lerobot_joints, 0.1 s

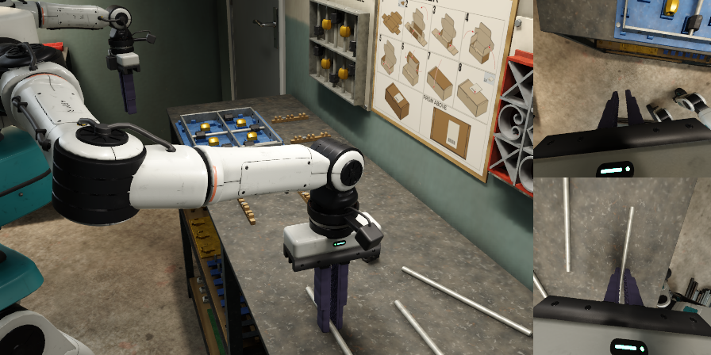R joints 98 120 -109 95 -96 78 107, 177 -655 12, 0 -1 -100, -76 65 0, 9. L joints 95 19 -107 46 -76 83 1, 624 217 81, 0 0 -100, -42 -91 0, 17. Torso joints 333. Base. Camera -388 -918 552, 75 49 -43, 54 -84 -2
{"right_j1.pos": 97.9, "right_j2.pos": 119.6, "right_j3.pos": -108.9, "right_j4.pos": 95.3, "right_j5.pos": -95.5, "right_j6.pos": 78.5, "right_j7.pos": 107.4, "right_grip.pos": 7, "left_j1.pos": 94.6, "left_j2.pos": 19.4, "left_j3.pos": -106.5, "left_j4.pos": 46.3, "left_j5.pos": -76.4, "left_j6.pos": 82.6, "left_j7.pos": 0.7, "left_grip.pos": 13, "t1.pos": 332.7, "forward.pos": 0.0, "left.pos": 0.0, "turn_left.pos": 0.0}

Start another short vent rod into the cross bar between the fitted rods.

{"right_j1.pos": 97.9, "right_j2.pos": 119.3, "right_j3.pos": -109.2, "right_j4.pos": 95.0, "right_j5.pos": -95.5, "right_j6.pos": 78.2, "right_j7.pos": 107.4, "right_grip.pos": 0, "left_j1.pos": 94.6, "left_j2.pos": 19.2, "left_j3.pos": -106.5, "left_j4.pos": 46.1, "left_j5.pos": -76.4, "left_j6.pos": 82.7, "left_j7.pos": 0.7, "left_grip.pos": 13, "t1.pos": 332.4, "forward.pos": 0.1, "left.pos": -0.1, "turn_left.pos": 0.0}
